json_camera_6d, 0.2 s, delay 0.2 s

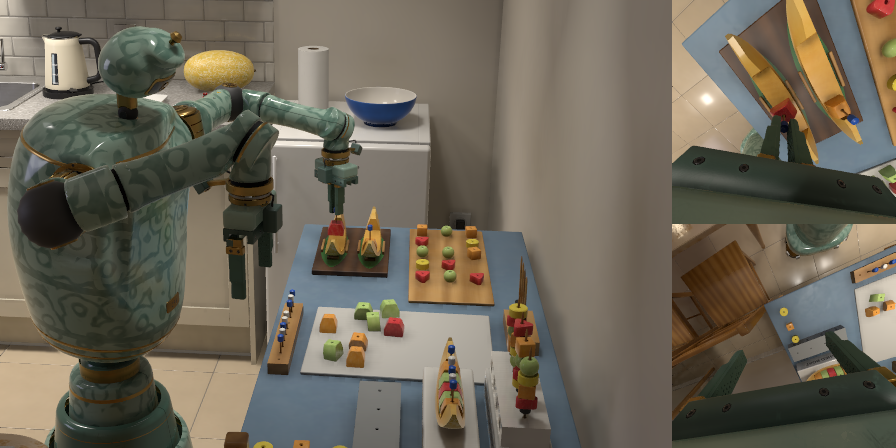R -127 76 1416, 0 93 36, 25 -35 90, 110. L 1 -37 2286, 1 94 35, 64 27 -72, 11. Base. Camera 1721, 1 -93 -37
{"right": {"position": [-0.127, 0.076, 1.416], "rotation": [-0.967, -0.097, 0.234, 0.253, -0.352, 0.901], "gripper": 0.110}, "left": {"position": [0.001, -0.037, 2.286], "rotation": [0.765, -0.234, 0.600, 0.643, 0.266, -0.718], "gripper": 0.011}, "base": [0.000, 0.000, 0.000]}

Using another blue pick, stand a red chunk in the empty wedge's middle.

{"right": {"position": [-0.127, 0.077, 1.416], "rotation": [-0.967, -0.097, 0.234, 0.253, -0.352, 0.901], "gripper": 0.110}, "left": {"position": [0.000, -0.036, 2.287], "rotation": [0.768, -0.237, 0.595, 0.640, 0.268, -0.720], "gripper": 0.009}, "base": [0.000, 0.000, 0.000]}
